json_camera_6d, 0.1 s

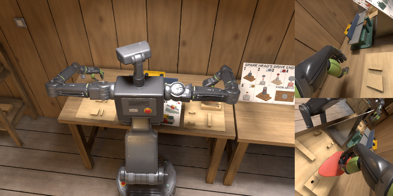R 434 -32 1914, 3 69 72, -100 8 -3, 13, tips 15 32 124, 24 61 125, 6 59 125, -10 41 56, -22 42 51. L -365 -145 2014, 26 58 77, -85 51 -10, 24, tips 15 -27 124, 21 -66 126, 5 -66 125, -13 -67 121, -27 -68 110. Base. Camera 1501, -3 -70 -72
{"right": {"position": [0.434, -0.032, 1.914], "rotation": [0.076, 0.719, -0.691, -0.997, 0.078, -0.028], "gripper": 0.013, "thumb": [0.015, 0.032, 0.124], "index": [0.024, 0.061, 0.125], "middle": [0.006, 0.059, 0.125], "ring": [-0.010, 0.041, 0.056], "little": [-0.022, 0.042, 0.051]}, "left": {"position": [-0.365, -0.145, 2.014], "rotation": [0.449, 0.631, -0.633, -0.853, 0.513, -0.095], "gripper": 0.024, "thumb": [0.015, -0.027, 0.124], "index": [0.021, -0.066, 0.126], "middle": [0.005, -0.066, 0.125], "ring": [-0.013, -0.067, 0.121], "little": [-0.027, -0.068, 0.110]}, "base": [0.000, 0.000, 0.000]}

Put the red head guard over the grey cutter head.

{"right": {"position": [0.383, -0.044, 1.901], "rotation": [0.093, 0.717, -0.691, -0.995, 0.090, -0.041], "gripper": 0.000, "thumb": [0.016, 0.046, 0.120], "index": [0.023, 0.054, 0.123], "middle": [0.005, 0.053, 0.122], "ring": [-0.010, 0.043, 0.055], "little": [-0.021, 0.041, 0.051]}, "left": {"position": [-0.365, -0.145, 2.014], "rotation": [0.449, 0.630, -0.633, -0.853, 0.513, -0.094], "gripper": 0.024, "thumb": [0.015, -0.027, 0.124], "index": [0.021, -0.066, 0.126], "middle": [0.004, -0.066, 0.125], "ring": [-0.013, -0.066, 0.121], "little": [-0.027, -0.069, 0.110]}, "base": [0.000, 0.000, 0.000]}
